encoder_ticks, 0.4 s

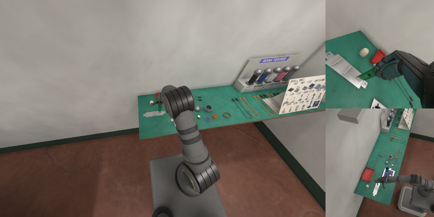R joints -19 37 -14 102 17 2 -5, 583 62 905, 4 0 -100, 100 -2 4, 0, tips 13 34 105, 20 45 106, 5 45 105. Torso joints 590. Base. Camera 15 145 1557, 62 -12 -78, -18 -98 0
1835,2474,1891,3213,2242,2074,1993,0,13,34,105,20,45,106,5,45,105,590,0,0,2048

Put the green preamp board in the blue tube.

1839,2462,1890,3218,2240,2081,1990,0,13,37,104,20,43,106,5,43,105,590,0,0,2048
